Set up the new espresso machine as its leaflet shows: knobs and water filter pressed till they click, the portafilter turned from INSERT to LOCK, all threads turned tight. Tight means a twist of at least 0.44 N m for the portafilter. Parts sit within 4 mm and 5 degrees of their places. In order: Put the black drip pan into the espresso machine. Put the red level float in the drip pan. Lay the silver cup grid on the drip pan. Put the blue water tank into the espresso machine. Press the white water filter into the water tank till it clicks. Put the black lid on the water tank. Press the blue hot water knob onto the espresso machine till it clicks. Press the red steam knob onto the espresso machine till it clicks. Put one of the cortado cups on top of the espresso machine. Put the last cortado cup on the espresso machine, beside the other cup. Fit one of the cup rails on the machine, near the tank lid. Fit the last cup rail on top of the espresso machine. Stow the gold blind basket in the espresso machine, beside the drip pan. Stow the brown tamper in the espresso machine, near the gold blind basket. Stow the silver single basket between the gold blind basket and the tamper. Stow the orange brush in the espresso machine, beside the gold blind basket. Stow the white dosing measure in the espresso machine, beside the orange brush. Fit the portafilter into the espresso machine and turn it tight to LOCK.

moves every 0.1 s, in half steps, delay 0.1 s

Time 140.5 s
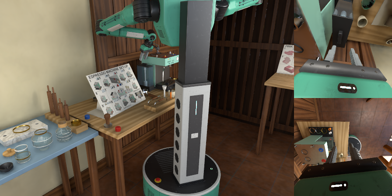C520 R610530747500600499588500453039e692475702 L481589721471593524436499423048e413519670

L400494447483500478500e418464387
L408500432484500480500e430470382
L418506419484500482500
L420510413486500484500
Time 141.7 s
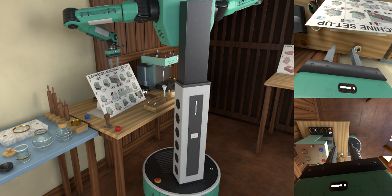C520 R609530747500600500588500453039e692475702 L433594672506600496437500423048e391502601

L431512406488500486500
L433510407488500486500
L431510406488500486500
L431512406488500486500e517480444
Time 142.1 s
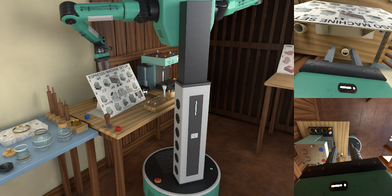C520 R609530746500600500588500453039e691475702 L417596650518597486437500423048e396494579

L435514409488500486500e516484454
L436516405488500486500e515488462
L440524404490500487500
L444532404490500487500
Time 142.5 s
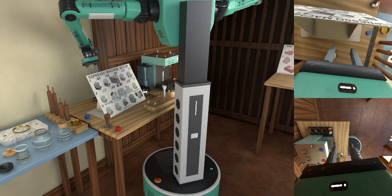C520 R609530746500600500588500453039e691475702 L403600630528594478437500422048e399490570

L452542405489500489500
L458550406491500491500
L465560409493500493500
L475566412495500495500
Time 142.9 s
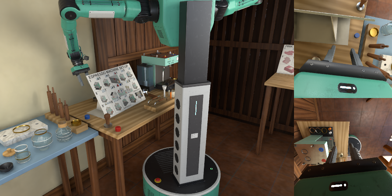C520 R609530747500600500588500453039e691475702 L395609613534590473437501422048e399490570

L485574415496500498500
L492580420
L501582432
L507578442500500500500
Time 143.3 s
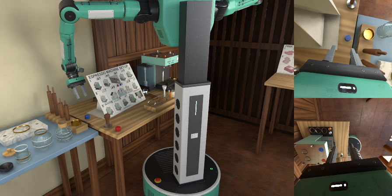C520 R609530746500600500588500453039e691475702 L392625596537588471437500422048e397493576

L511564459
L513548474
L512526485
hold
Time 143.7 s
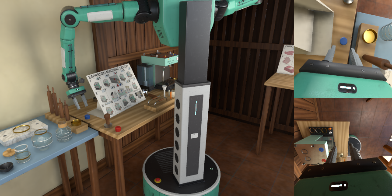C520 R609530747500600500588500453039e691475702 L394638588537588471437501422048e394500585

hold
hold
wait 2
L502498502
hold
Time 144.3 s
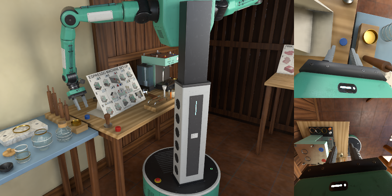C520 R609530746500600500588500453039e691475702 L394638588537588471437500422048e394501585

hold
hold
L513514490
L523530481
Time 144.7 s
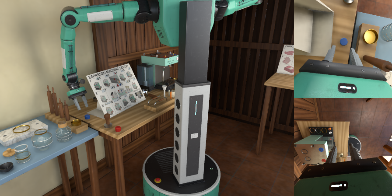C520 R609530746500600500588500453039e691475702 L395639588537588471437500422048e394501585

L525538477
L521538478
L518534484
L514528488e500528512
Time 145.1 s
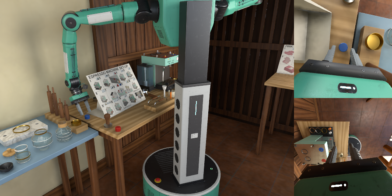C520 R609530746500600500588500453039e691475702 L399647584537588471437500422048e394506590

L511522491e501524508
L509516491e501516508
L504508497500500502500e501508504
L502502496
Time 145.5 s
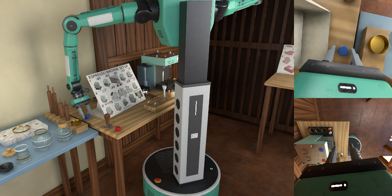C520 R609530746500600500588500453039e691475702 L401651582537588471437500422048e394510592

hold
hold
L502498500500500500460
L502498500500500500460
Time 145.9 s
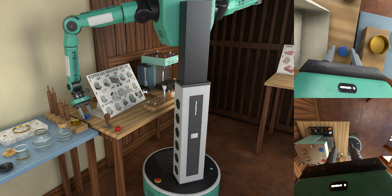C520 R609530746500600500588500453039e691475702 L401651582536588470437500422048e394511592

L502498498500500500460
L500498498500500500490
L500498498500500500490
L502500500500500500490
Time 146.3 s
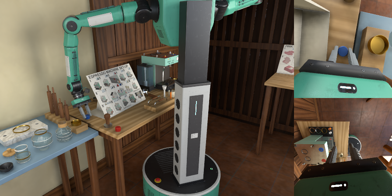C520 R609530746500600500588500453039e691475702 L401651582536588470437500422031e394511592

hold
L500498498
hold
hold
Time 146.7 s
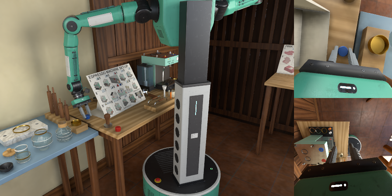C520 R609530746500600500588500453039e691475702 L401651582536588470437500422031e394511592

hold
L502476500
L500448500
L491424507
